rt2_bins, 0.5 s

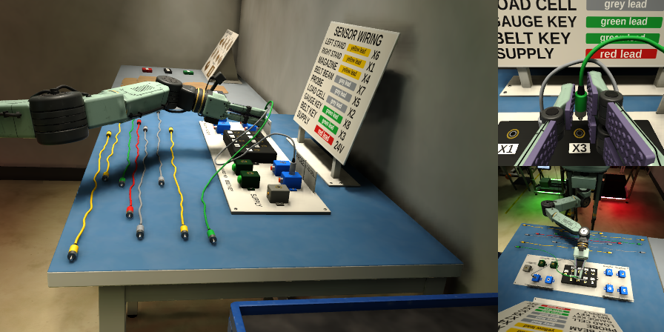R 943 57 107, 98 -2 -21, -2 -100 0, 12. Base. Camera 655 -1184 397, 21 92 -32, 98 -19 9

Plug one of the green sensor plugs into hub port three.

0 128 128 127 128 125 130 255 128 128 128
